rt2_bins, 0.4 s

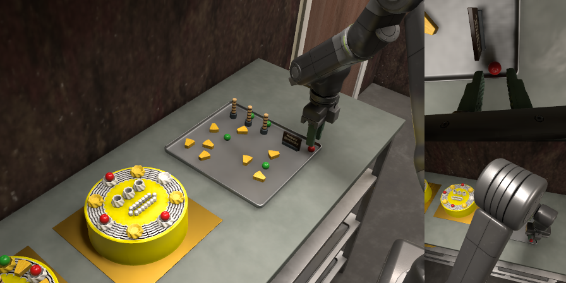R 441 -337 51, 0 0 -100, -11 -99 0, 28. Base. Camera 206 617 813, 38 -67 -64, -85 -52 3

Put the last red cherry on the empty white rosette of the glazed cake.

0 128 128 111 128 128 128 191 128 128 128
